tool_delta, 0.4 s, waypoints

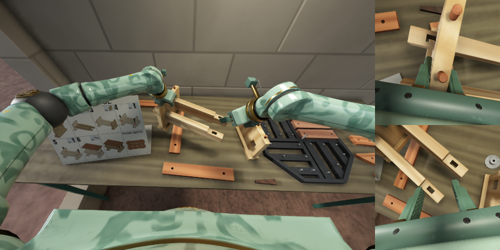R 161 375 321, -31 82 48, 88 5 48, 52. L -92 445 477, 18 90 40, 91 1 -42, 22. Base. Camera 616, 0 80 61, 100 0 0

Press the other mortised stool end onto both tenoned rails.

R442605466478488530500 L503488497506499484490
